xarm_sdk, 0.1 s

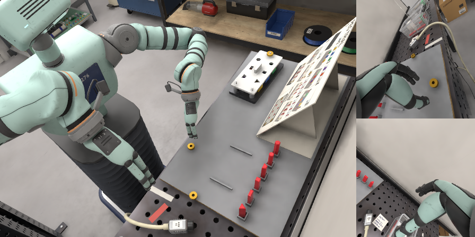R 525 -111 402, 0 0 -100, 100 0 0, 81, tips 13 -10 103, 18 89 104, 3 89 105. L 394 180 91, 0 1 -100, -66 75 1, 39, tips 12 -13 105, 18 -65 105, 3 -65 105. Base. Camera 823 -190 866, -51 38 -78, 75 64 -18
right.set_servo_cartesian([525.4, -110.7, 401.7, -180.0, 0.3, 90.0])
right.set_gripper_position(850)
right.move_thumb(12.6, -10.3, 103.3)
right.move_index(17.8, 89.0, 104.3)
right.move_middle(3.4, 89.5, 105.3)
left.set_servo_cartesian([394.1, 179.6, 91.0, 179.7, 0.2, -138.9])
left.set_gripper_position(414)
left.move_thumb(12.4, -13.3, 104.5)
left.move_index(17.6, -65.3, 105.4)
left.move_middle(3.2, -65.0, 105.1)
base.move(0.0, 0.0, 0.0)

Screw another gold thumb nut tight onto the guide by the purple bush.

right.set_servo_cartesian([525.3, -111.1, 401.8, -180.0, 0.2, 90.0])
left.set_servo_cartesian([393.0, 151.7, 79.6, 180.1, 0.0, -140.0])
left.set_gripper_position(418)
left.move_thumb(12.5, -13.1, 104.5)
left.move_index(17.6, -64.9, 105.3)
left.move_middle(3.2, -65.1, 105.1)
